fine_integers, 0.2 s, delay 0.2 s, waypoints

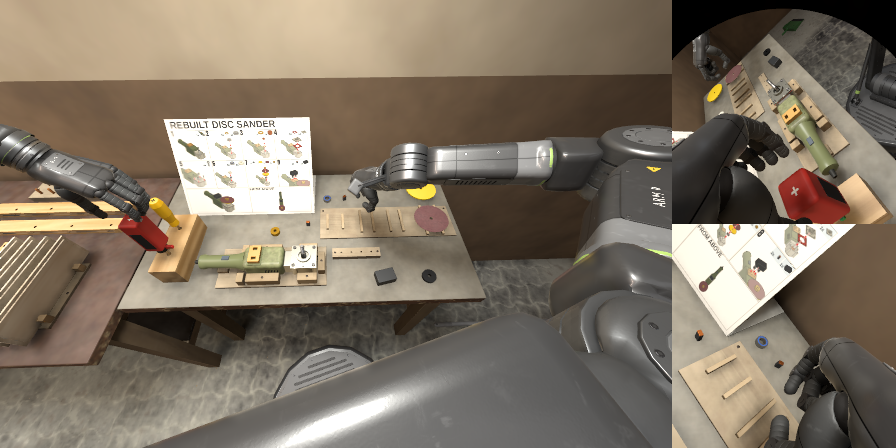R 450 -217 155, 0 2 -100, 99 16 0, 11, tips 17 28 106, 17 66 108, 6 43 74, -10 40 66, -22 39 59. L 493 318 252, 0 0 -100, 35 94 0, 62, tips 15 -8 124, 21 -85 125, 4 -86 125, -12 -86 122, -28 -88 109. Base. Head -17 53. Camera 65 -22 640, 56 -18 -81, -30 -95 0
45020,-21697,15529,-20227,-23777,-246,1144,1717,2797,10647,1732,6582,10809,603,4299,7406,-989,4023,6611,-2161,3890,5925,49336,31783,25245,5553,30883,-3,6244,1545,-808,12437,2069,-8549,12532,400,-8554,12505,-1233,-8567,12178,-2797,-8802,10920,0,0,0,-3036,9335

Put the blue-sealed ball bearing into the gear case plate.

53229,-19052,11022,-20335,-22871,-1011,2290,1617,1997,10747,1679,7331,10804,599,4304,7421,-992,4029,6627,-2138,3884,5918,49375,31764,25149,5555,30889,-13,6324,1552,-818,12439,2094,-8607,12502,406,-8600,12483,-1230,-8586,12179,-2770,-8727,10903,-6,10,3,-2876,9183
